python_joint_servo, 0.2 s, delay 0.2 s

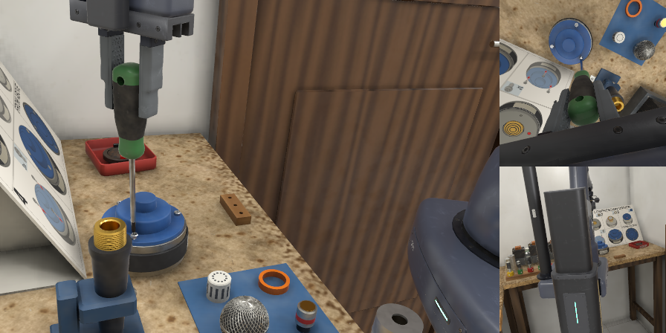R joints -2 31 81 0 68 115, 522 14 226, 0 0 -100, -92 39 0, 32. Torso joints 518. Camera 401 495 392, -1 -91 -42, -99 -3 11
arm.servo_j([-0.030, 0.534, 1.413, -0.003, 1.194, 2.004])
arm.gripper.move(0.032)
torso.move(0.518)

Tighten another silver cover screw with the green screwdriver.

arm.servo_j([-0.027, 0.514, 1.441, -0.001, 1.183, 1.095])
arm.gripper.move(0.022)
